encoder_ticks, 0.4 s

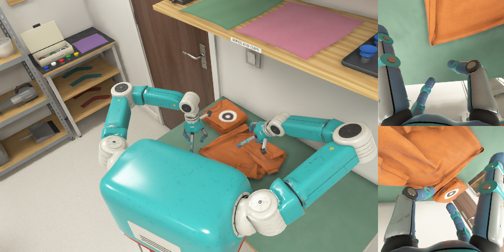R joints 100 56 -102 110 92 -25 10, 491 -71 947, 28 58 -77, 34 69 64, 33, tips 0 -23 123, 92 0 112, 0 23 123, -92 0 112. L joints 81 54 -72 118 -89 87 10, 388 163 925, -1 0 -100, 32 -95 0, 35, tips 0 24 123, 95 0 110, 0 -24 123, -96 0 109. Torso joints 411. Base. Camera -373 -399 1895, 58 45 -68, 50 -86 -14
3183,2686,885,3300,3100,1762,2165,33,0,-23,123,92,0,112,0,23,123,-92,0,112,2969,2658,1232,3392,1035,3041,2158,35,0,24,123,95,0,110,0,-24,123,-96,0,109,411,0,0,2048

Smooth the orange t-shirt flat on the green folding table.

3182,2691,885,3303,3102,1762,2162,33,0,-23,123,95,0,109,0,24,123,-96,0,108,2971,2655,1232,3388,1035,3042,2158,35,0,25,123,97,0,109,0,-25,123,-96,0,109,411,2,8,1934
